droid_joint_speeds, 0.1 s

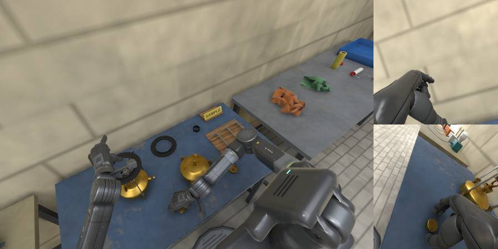R joints 71 13 -102 110 41 -53 46, 308 122 24, 0 0 -100, 42 91 0, 46, tips 15 16 125, 24 77 126, 6 77 125, -9 40 66, -21 39 60. L joints 53 60 -33 118 35 -54 63, 557 263 369, 64 -31 -70, -76 -17 -63, 71, tips 15 12 123, 15 -104 124, 6 -43 74, -10 -40 66, -22 -39 60. Torso joints 360. Base. Camera 39 205 939, 59 -33 -74, -54 -84 -5

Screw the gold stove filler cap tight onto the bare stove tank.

[0.03, -0.03, -0.12, -0.05, -0.06, 0.09, 0.09, 0.52, 0.000, 0.000, 0.000, 0.000, 0.000, 0.000, 0.000, 0.000, 0.000, 0.000, 0.000, 0.000, 0.000, 0.000, 0.000, 0.00, 0.00, 0.00, 0.00, 0.00, 0.00, 0.00, 0.26, 0.000, 0.000, 0.000, 0.000, 0.000, 0.000, 0.000, 0.000, 0.000, 0.000, 0.000, 0.000, 0.000, 0.000, 0.000, -0.001, 0.000, 0.000, 0.00]
